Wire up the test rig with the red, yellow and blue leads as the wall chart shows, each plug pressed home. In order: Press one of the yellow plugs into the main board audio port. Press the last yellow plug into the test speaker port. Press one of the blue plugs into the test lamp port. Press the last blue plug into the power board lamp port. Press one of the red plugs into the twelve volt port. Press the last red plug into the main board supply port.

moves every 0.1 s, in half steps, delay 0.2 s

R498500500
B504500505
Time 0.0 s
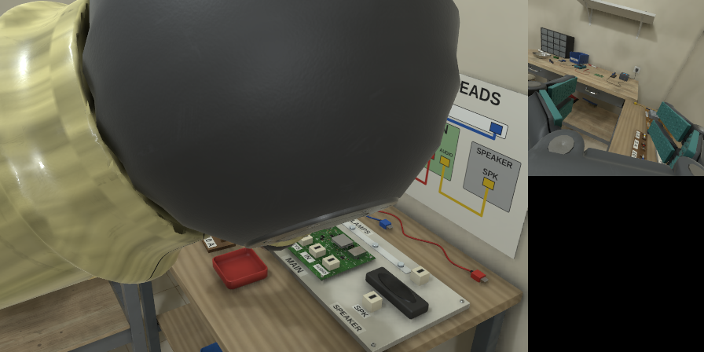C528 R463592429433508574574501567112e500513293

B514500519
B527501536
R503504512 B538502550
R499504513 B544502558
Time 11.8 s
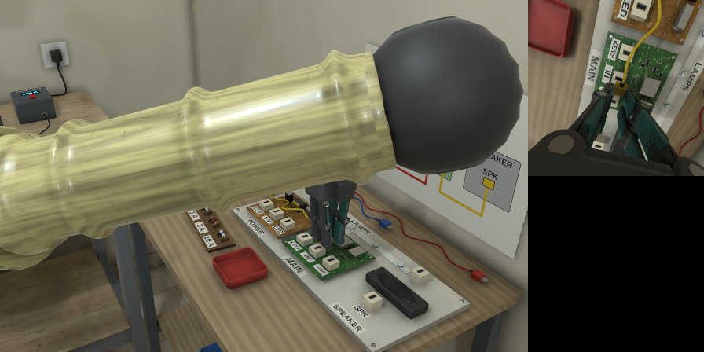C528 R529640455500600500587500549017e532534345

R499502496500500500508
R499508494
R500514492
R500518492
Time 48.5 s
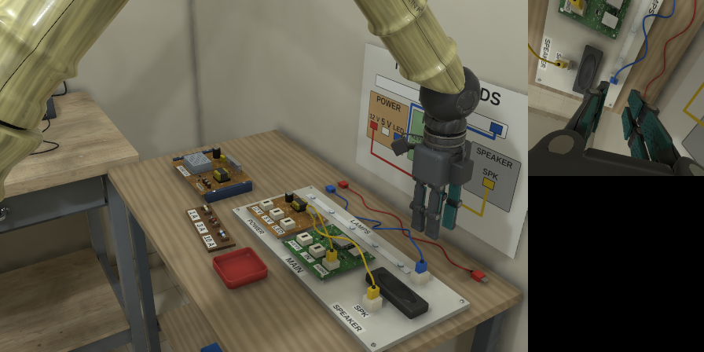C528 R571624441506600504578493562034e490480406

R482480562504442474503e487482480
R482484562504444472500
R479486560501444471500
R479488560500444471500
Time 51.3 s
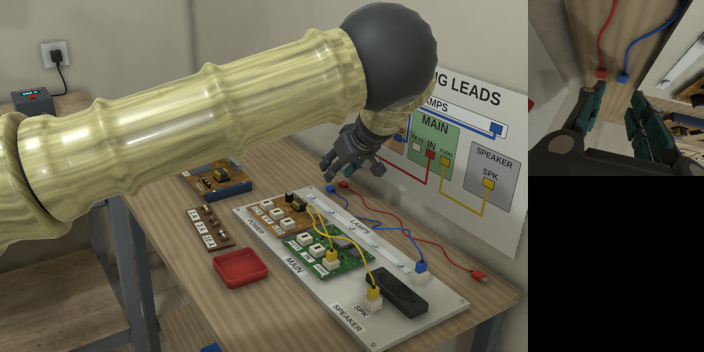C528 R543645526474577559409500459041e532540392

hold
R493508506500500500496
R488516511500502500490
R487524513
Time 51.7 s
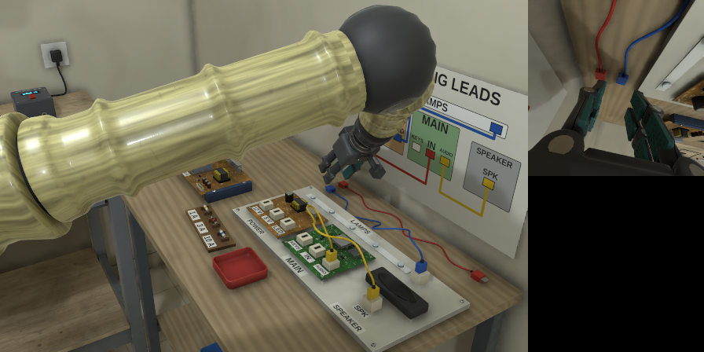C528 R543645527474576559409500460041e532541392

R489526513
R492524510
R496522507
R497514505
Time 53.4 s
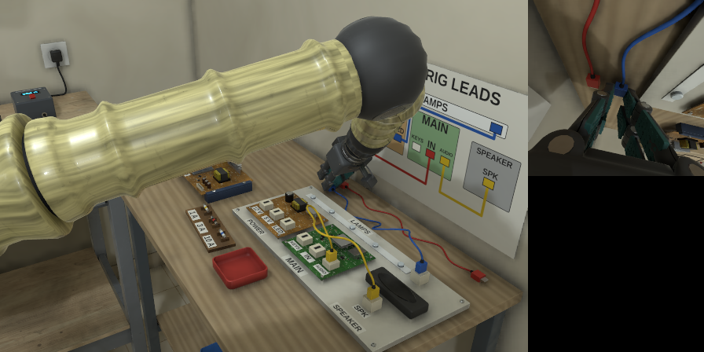C528 R540651530475576559408500461017e532545397

R485424471492504481500e475406481
R479444454485504473500e465396483
R477456444485504469500e452384495
R475466438482504467500e433374513
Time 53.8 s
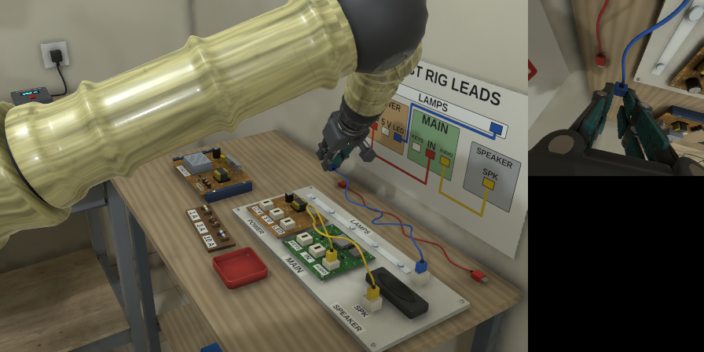C528 R538636526483581557408508462017e528529393

R472472435482506467500e413368533
R468476425476504469500e395366545
R463478410469502472500e384374550
R458486401461500484500e408408530
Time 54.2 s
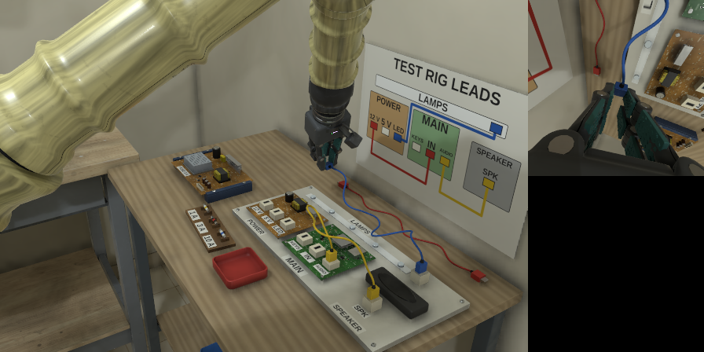C528 R532629512505588547410525463017e515503394

R456496397457498502500e461458493
R456512399454496515500e510498471
R455528404456496521500e533522474
R461544429463496519500e530530497
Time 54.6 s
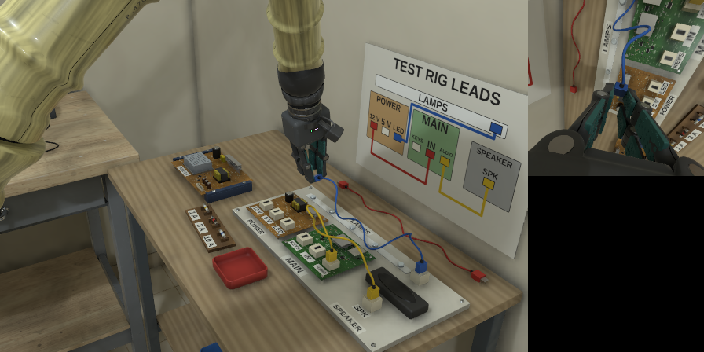C528 R523627490511597521413520456017e497483398

R474556469480498511500e522536526
R486556495491498504500e514532536
R494540501e507520529
R498522500
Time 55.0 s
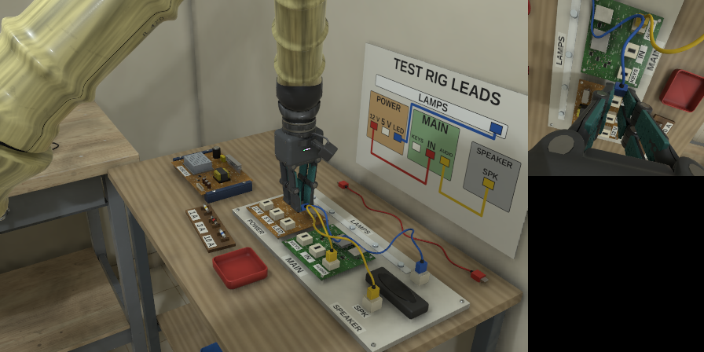C528 R516637478500600501413501451017e503489397

hold
hold
hold
hold
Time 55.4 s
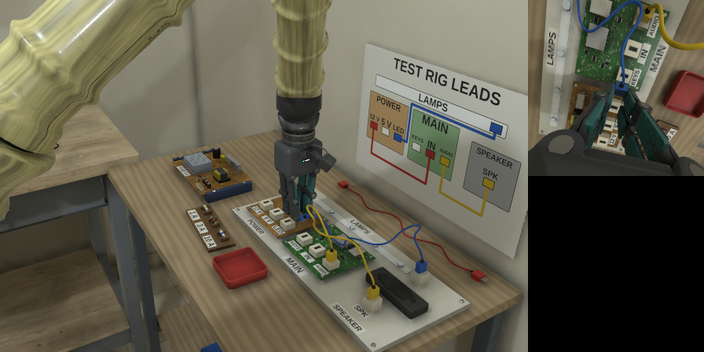C528 R516641478500600500413500451017e504492401

hold
hold
hold
hold
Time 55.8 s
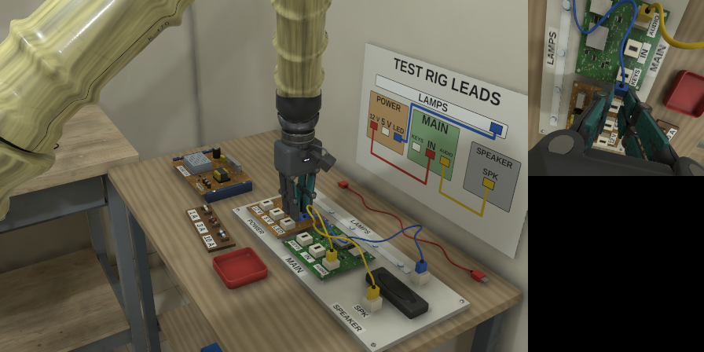C528 R516641478500600500413500451016e504492401

hold
hold
hold
hold
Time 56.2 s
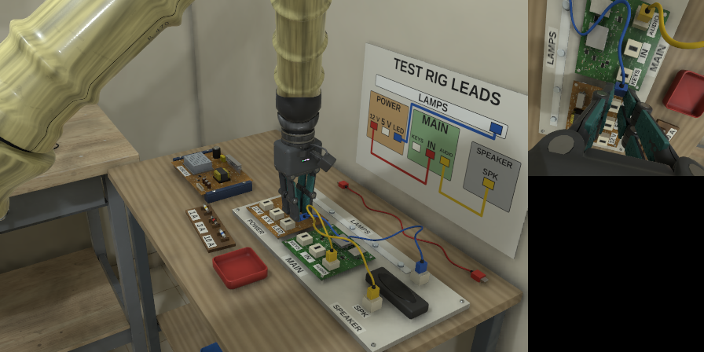C528 R516641478500600500413500451016e504492401

hold
hold
hold
R491502506500500500508
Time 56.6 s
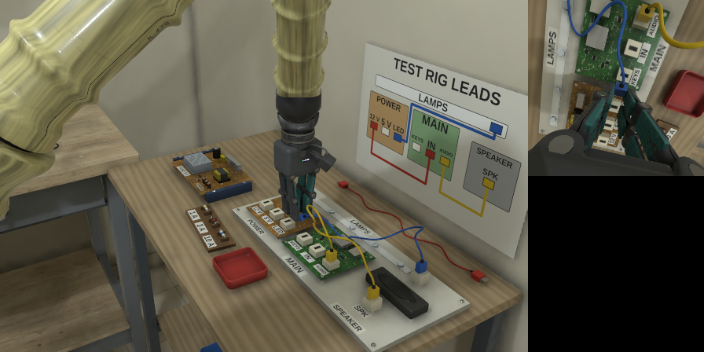C528 R516641478500600500413500451016e504492401

R485508514
R483514516
R485518514
R490520509
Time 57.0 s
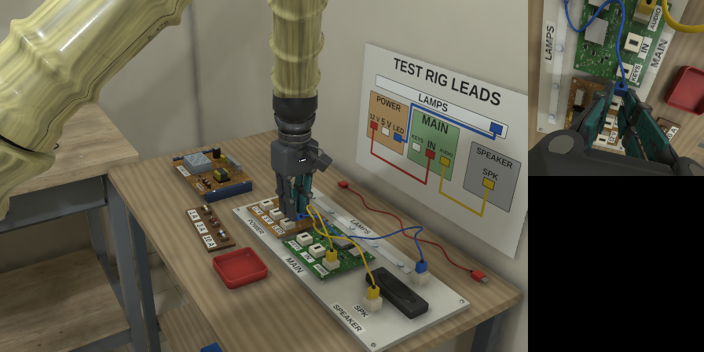C528 R514642480500600500413500451017e503492403

R495516503
R498514500
R498510500
R497506505
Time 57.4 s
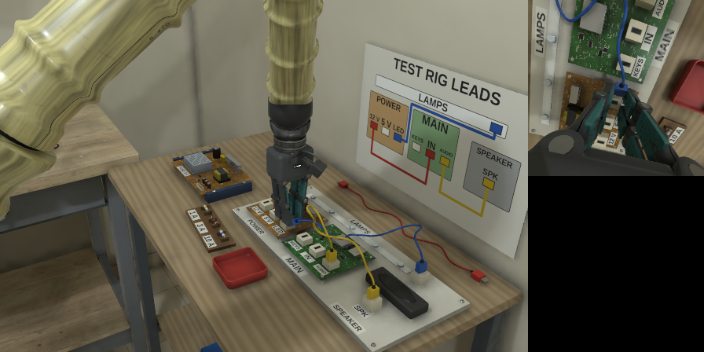C528 R512647482500600500413500451017e503494408

R496500507
R494494510
R493490512
R491490514
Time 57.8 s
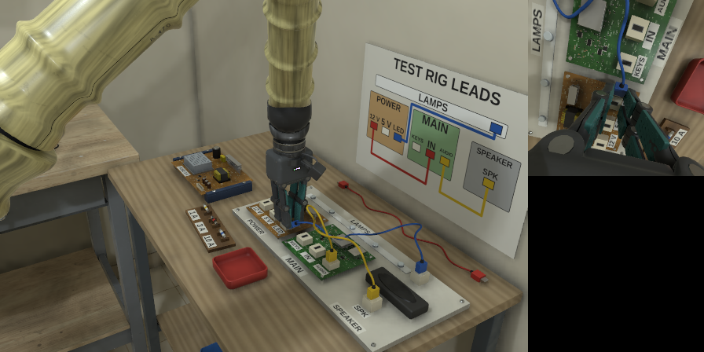C528 R512648482500600499413500451017e502494410

R491492514
R493494512
R494496512
R494496510
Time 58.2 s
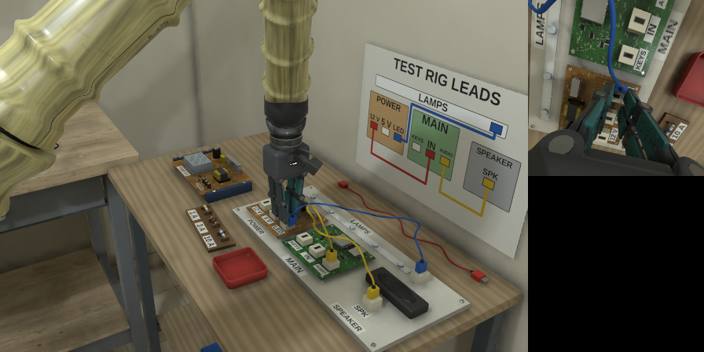C528 R510646485500600499413500451018e501494411

R496496507
R495496505
R497494505502500500490
R499490502
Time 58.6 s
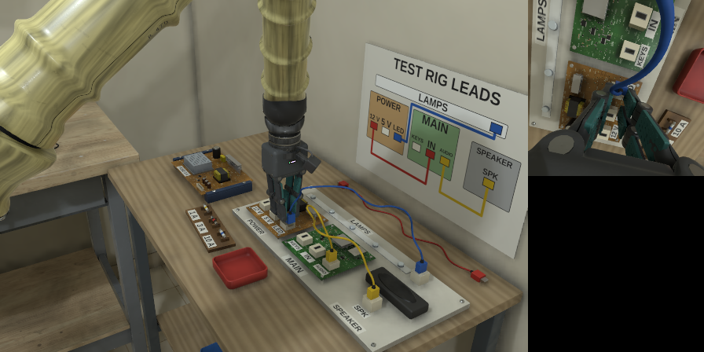C528 R510646486500600499413500451017e501494411

R499484502
R495486505
R492490510
R491496514
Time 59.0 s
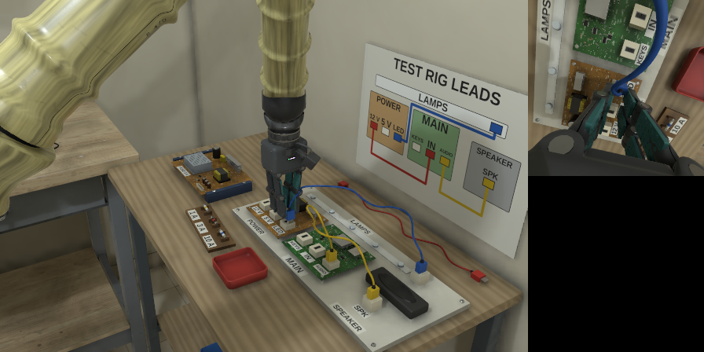C528 R509644486500600500413501451016e500493411

R493498514
R496500507
hold
hold
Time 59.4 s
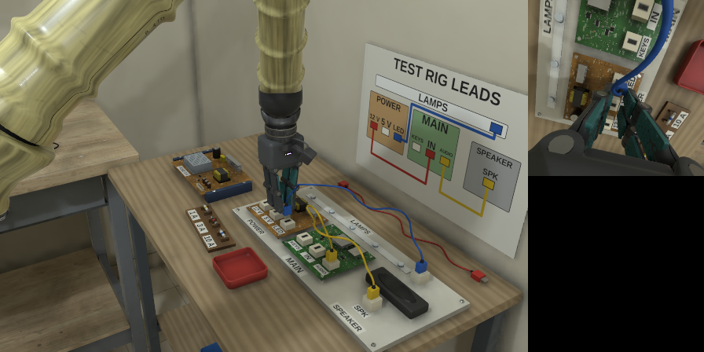C528 R508643489500600500413500451016e499492412

hold
R500498500505500503500
R501498498510500506500
R503500495512500507500
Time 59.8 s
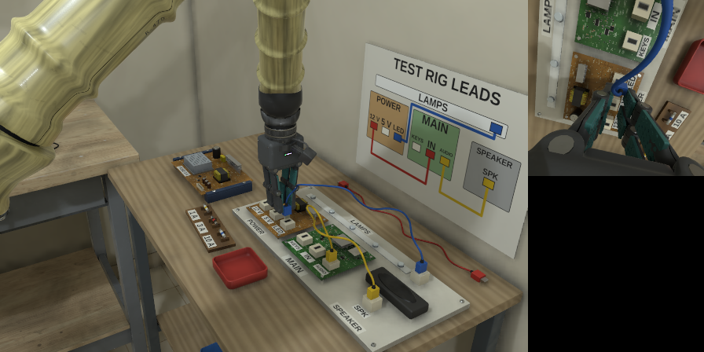C528 R508643489500600501413500451016e499493412

R503500497510500506500
R502500500507500504500
R498500500502500501500
R498500500
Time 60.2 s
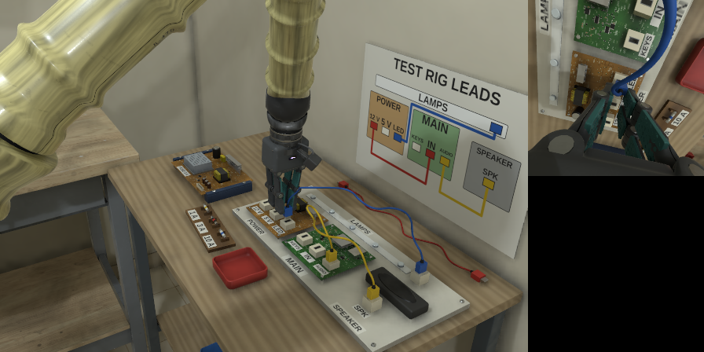C528 R509643489495600508413500451016e504495405

R498502500
R500506500
R500510500
R500512500
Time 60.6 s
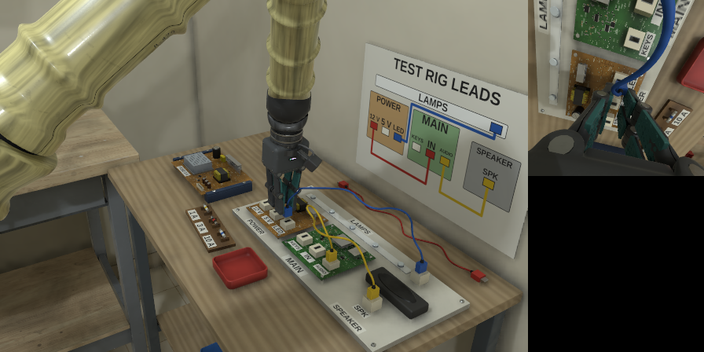C528 R508643489495599509413500451016e505495404

R498512500
R498516500
R498520500
R500524500
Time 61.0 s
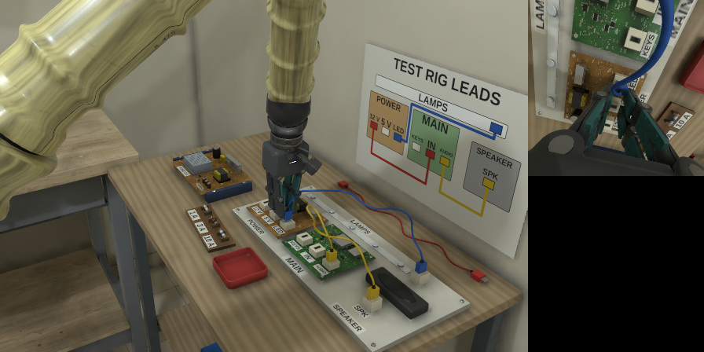C528 R509645489496600508413500451016e505496406

R500522500
R500520500e511516502
Re510514500
hold
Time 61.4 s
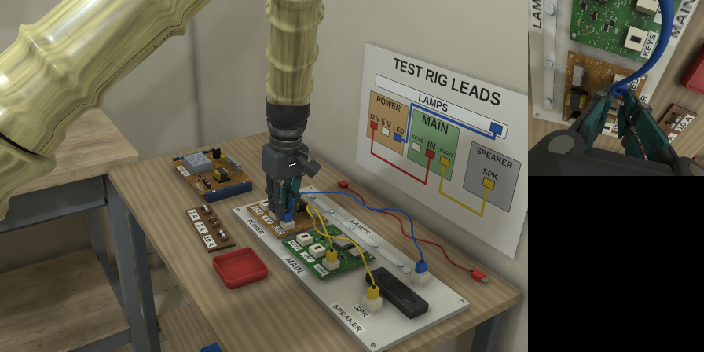C528 R509647489496600508413500451016e505497408

hold
R500514500
R500508500
R500502500
R498498500
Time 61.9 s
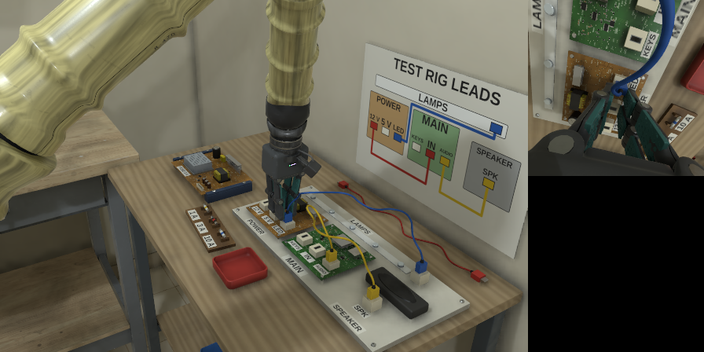C528 R509647489496600508413500451016e506497407

hold
R498496500
hold
hold
R498498500500500500515
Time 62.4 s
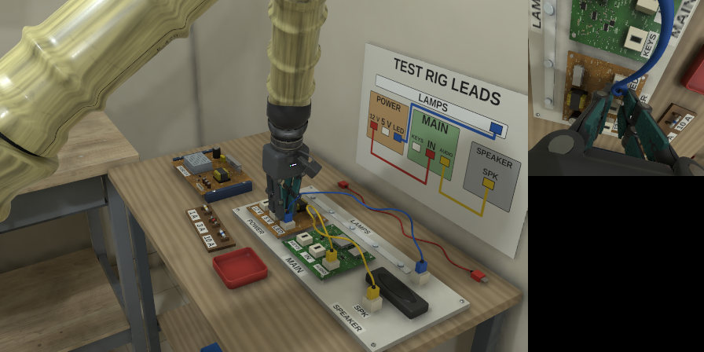C528 R509647489495599509413500451016e506497406

R498500500
hold
hold
hold
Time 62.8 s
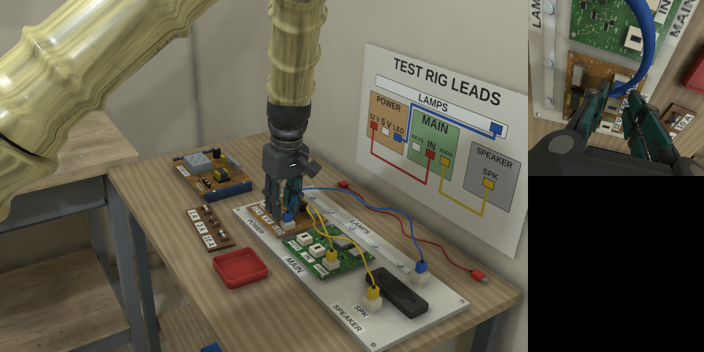C528 R508647489495599509413500451032e506497406

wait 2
R500480500
R500458500
R498432500
R499412502e489464451
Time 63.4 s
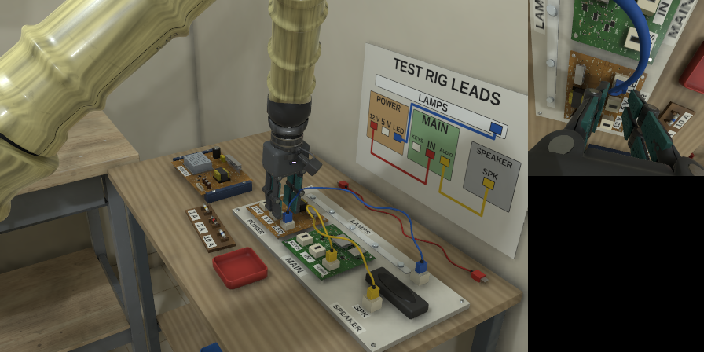C528 R509644489495599509413500451032e506496405

R511400514507500494500e484460448
R529404528516502488500e478458458
R546426549525500482500e475464479
R560450564530500479500e476476502
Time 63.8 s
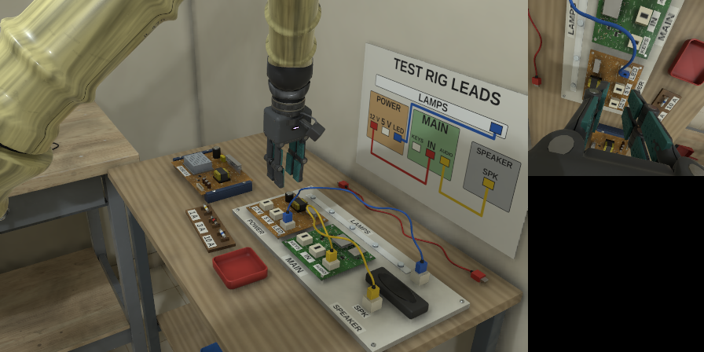C528 R511624491498599513413505451032e503488395

R571474574533500484500e503506505
R573492577536496494500e538540497
R571518574531494511500e578586484
R563536569526492525500e601622474
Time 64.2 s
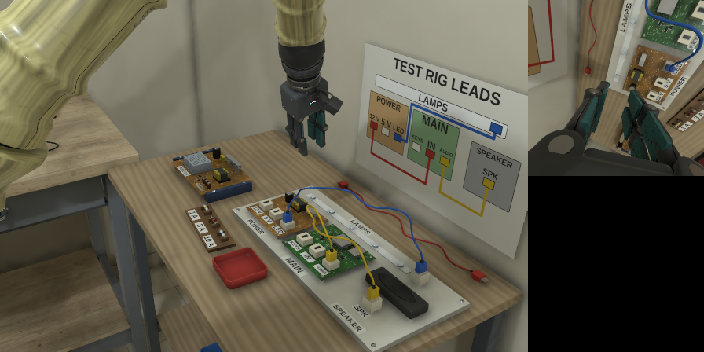C528 R524615506509593535415526455032e500484393

R555544559522490532500e597636477
R545546551518490533500e581634485
R540550546515490531500e562626502
R537562545515492527500e545614525
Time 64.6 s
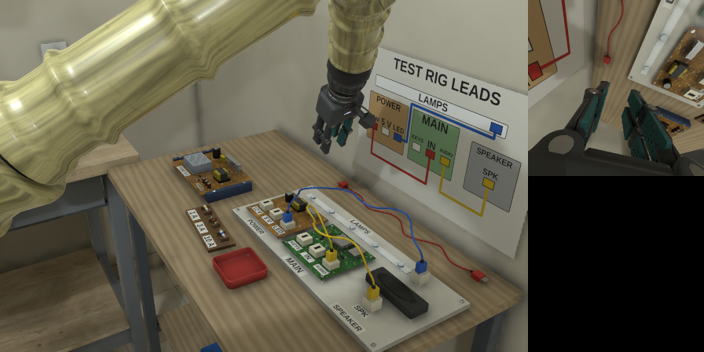C528 R538622520490586551413517453032e519507390

R532574542514494524500e527596539
R524576531
R513566520
R502544510502500501500
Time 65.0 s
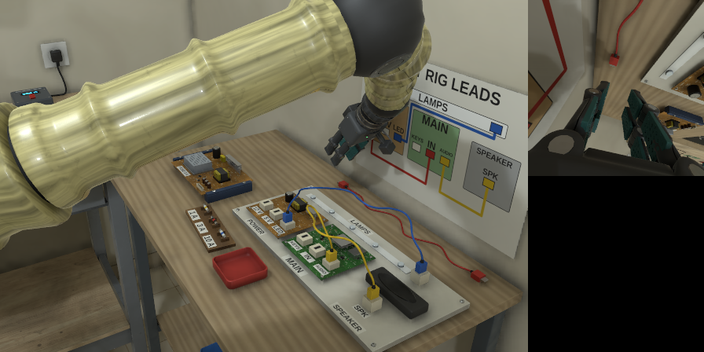C528 R546636529471577556414505450032e528531395

R499526506
R500512502
R498504500
hold
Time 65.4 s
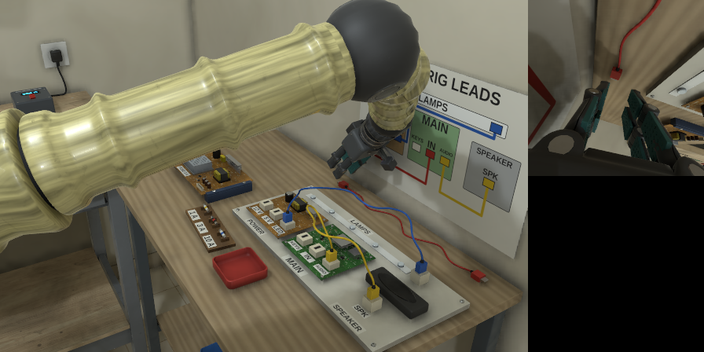C528 R548644531471577557414505449032e530540400

hold
hold
R498502500
R501508506
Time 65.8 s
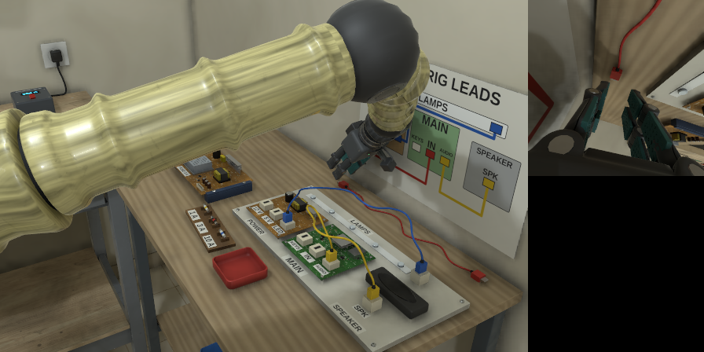C528 R547645531471576557414505450032e530540400

R502516510
R501522512500502498500
R501524514
R498524511
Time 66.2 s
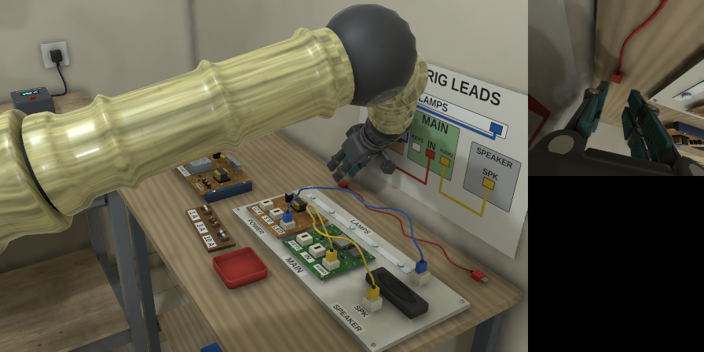C528 R548648533471577557414505450032e530542402

R497522507
R499516502
R499508502
R498502500500500502500
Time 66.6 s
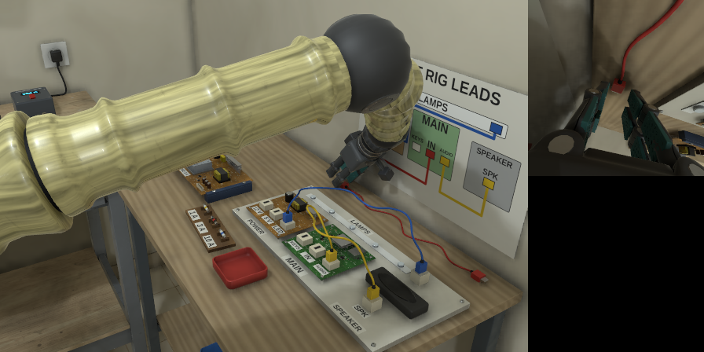C528 R548653535472577557413505450032e529545405

R498500500499500504497
R498500500497500507500
R496500501496500507500
hold
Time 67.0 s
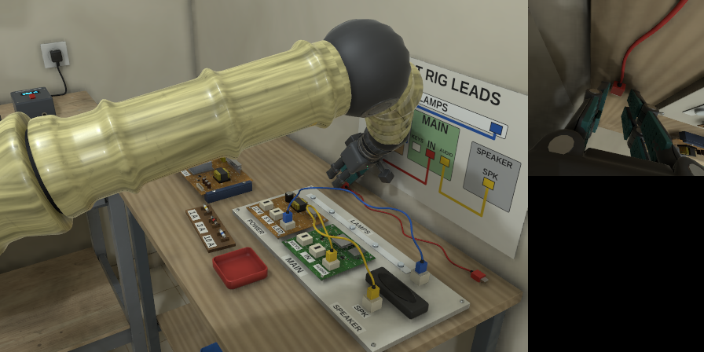C528 R548654535470576557413503450029e529547406

hold
hold
R500498500500500500471
hold
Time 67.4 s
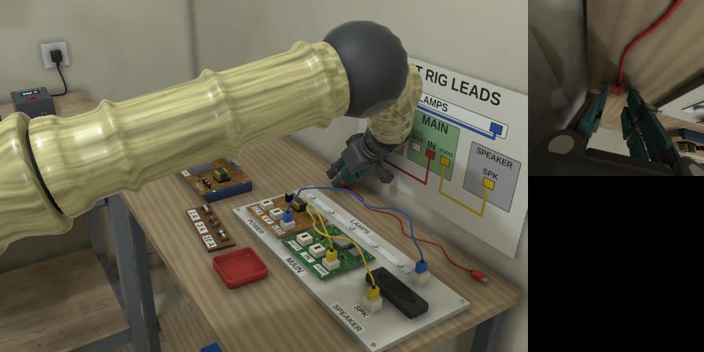C528 R548654535468577556413500450029e529548407

hold
hold
hold
hold
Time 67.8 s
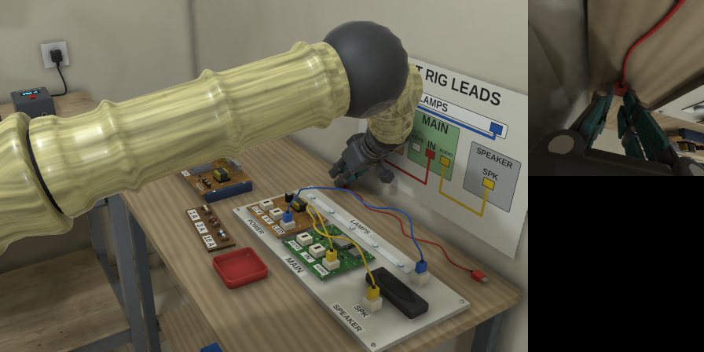C528 R548654535468577556413500450017e529548407

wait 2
R493482497
R486462493
R478434487500500498500
R471418480497502495500
R460422470492504485500e484410465
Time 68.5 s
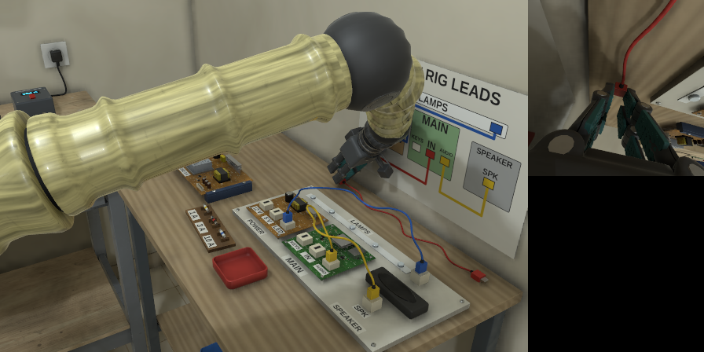C528 R546649534468577556413500450017e529545405

R452436460486506476500e474398467
R446450451482508467500e456382486
R443460448479508462500e427362515
R437468443475508465500e406358538
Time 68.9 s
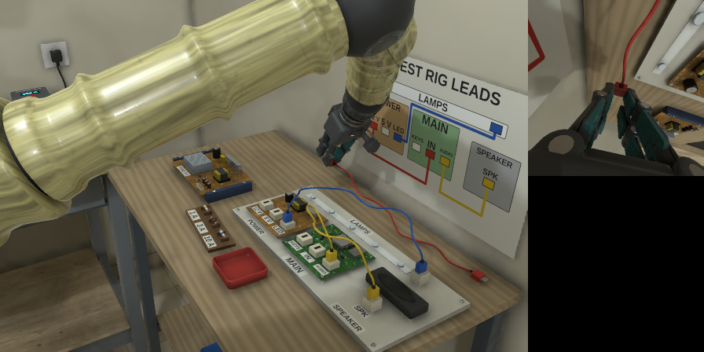C528 R537633527481583552412509454017e526526397

R432474438470506468500e396370547
R428484430464504478500e401398550
R426496429457504493500
R425512433454502507500
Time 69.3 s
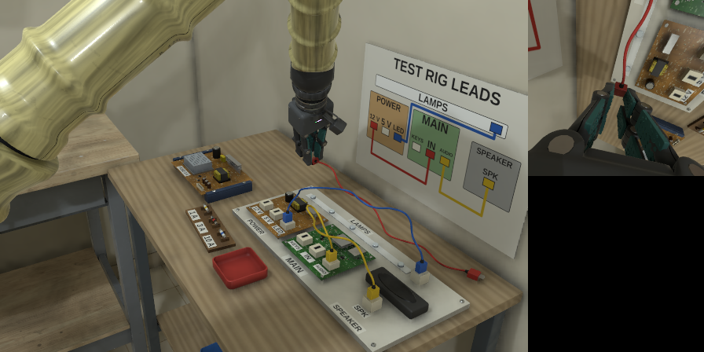C528 R523627514505593536414522455017e508497402

R426528437454500513500
R442544454463500511500
R465556481481500506500
R485554499
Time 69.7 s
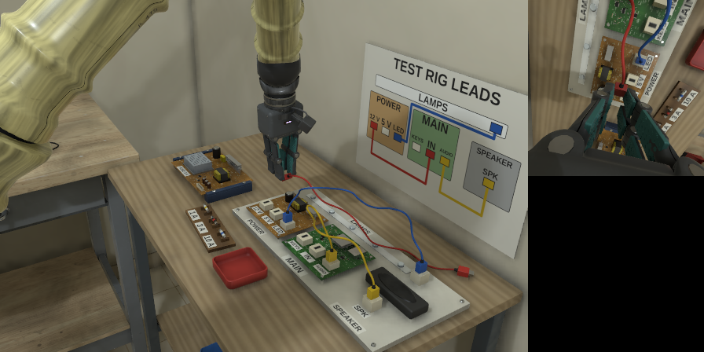C528 R507631499502600506413504451017e497488409

R495538503498500500500
R498520500
hold
hold
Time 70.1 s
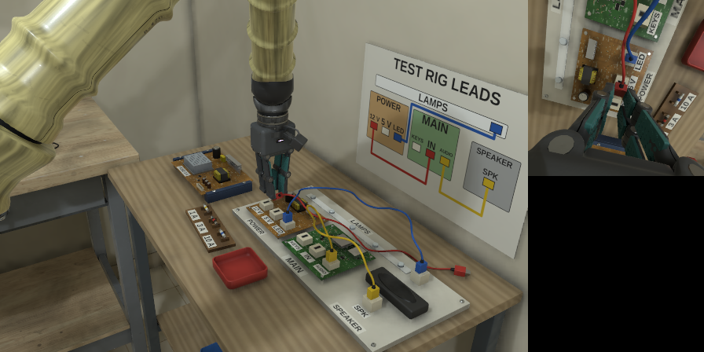C528 R504641499500600500413500451017e496493418

hold
hold
R493504506500500500508
R488508509
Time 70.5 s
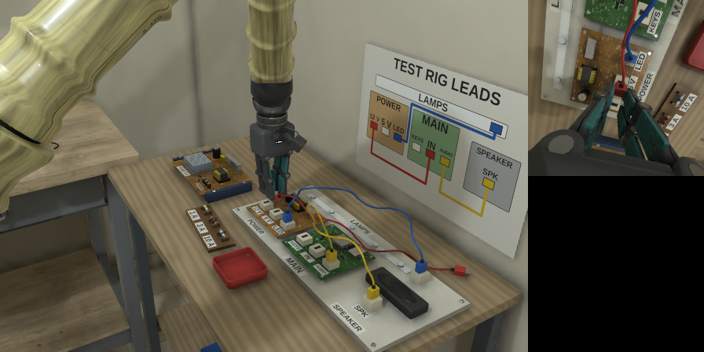C528 R504641499500600500413500451017e496493418

R486514511
R486518511
R491520506
R497518503
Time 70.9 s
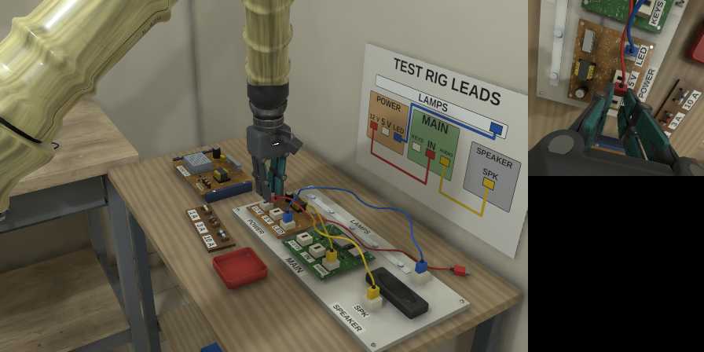C528 R502643501500600500413500451017e496494421

R498514500
R498510500
R497504503
R495500505
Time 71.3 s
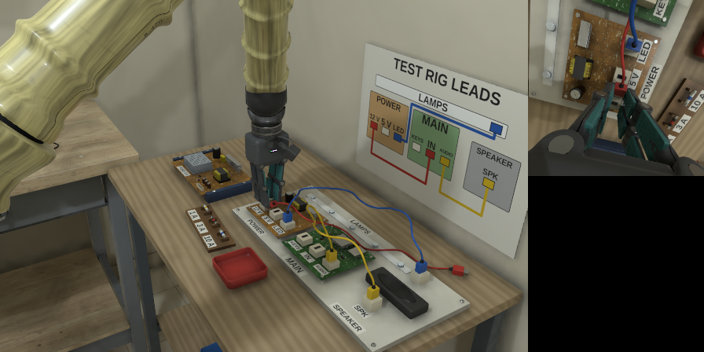C528 R501647501500600500413500451017e495497424

R494494510
R491492514
R491492514
R493492514
